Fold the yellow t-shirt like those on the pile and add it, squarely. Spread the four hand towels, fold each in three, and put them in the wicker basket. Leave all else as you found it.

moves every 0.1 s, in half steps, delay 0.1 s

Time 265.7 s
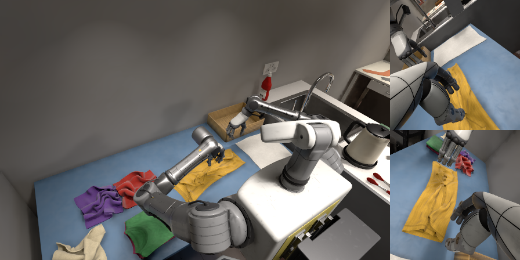C541 R577735507511599505408512463041t514522634i525579635m507579635r489580631e664678465 L542733452493600494421491440042t514478634i525420635m507420635r489420631e469708378

R481528497499490506500 L568532548507508495500
R481530495497490507500 L566536548505506495500
R483532497497490507500 L566538546505504495500
R483534497497490507500 L566538544505502495500
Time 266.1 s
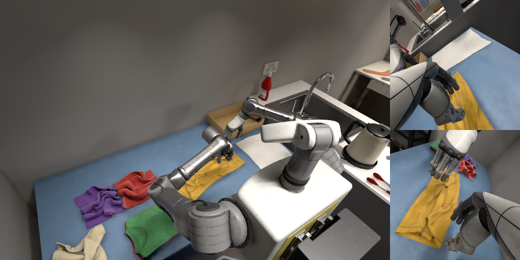C541 R573742507506600503411507455041t514522634i525579635m507579635r489580631e659684465 L558742465497600497417495444042t514478634i525420635m507420635r489420631e484710388

R483534497499490506500 L565540542507502495500
R483536497497490507500 L565542540507502495500
R485540496497492507500 L563546541505500495500
R486546498497492507500 L561550539505500495500e553484530
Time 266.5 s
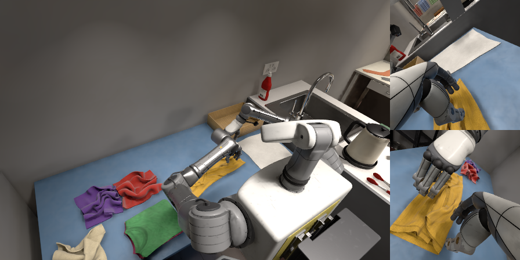C541 R570749506501600501414502449041t514522634i525579635m507579635r489580631e655688465 L571750473499600499416499445042t514478634i525420635m507420635r489420631e494711392

R488550498497492507500 L558554535505498495500e538466537
R489542498497494505500 L545546529e530464534
R491530497499496504500 L529534520e526472526
R495514497 L515516508504500497500e516484514
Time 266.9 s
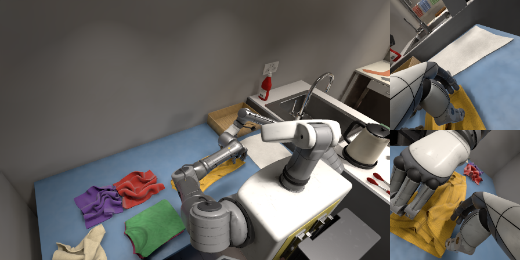C541 R567760507497600498416497445041t514522634i525579635m507579635r489580631e650694464 L582761481501600500417501445042t514478634i525420635m507420635r489420631e504705399

hold
hold
hold
R500498498 L500498498
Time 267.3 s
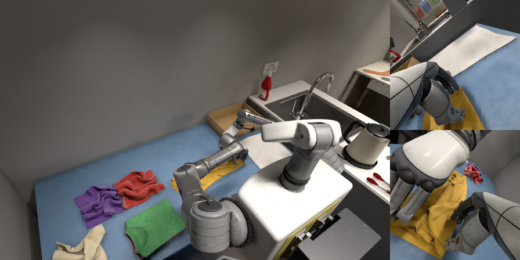C541 R567761506496600498417496445041t514522634i525579635m507579635r489580631e649695464 L583762481502600502417503445042t514478634i525420635m507420635r489420631e505703400

hold
hold
R500496500
hold
hold
